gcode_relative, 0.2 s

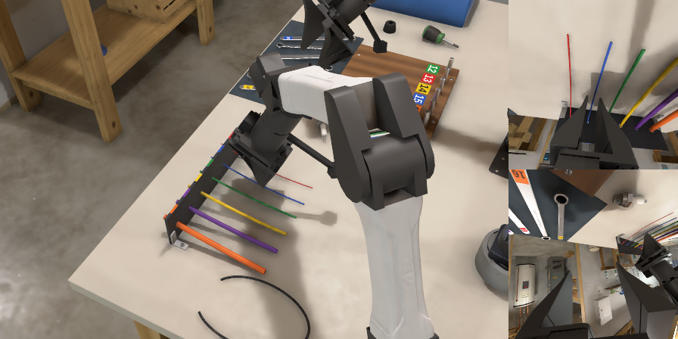R 482 -182 130, 49 63 -60, -81 59 -3, 75. L 429 74 29, 42 7 -91, -11 99 2, 18. Camera 56 643 780, 39 -56 -73, -83 -56 -2

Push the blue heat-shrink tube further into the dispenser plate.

T2 G91 G1 X-18.2 Y-5.6 Z26.6 A-0.6 B-0.7 C-0.2 S18.4
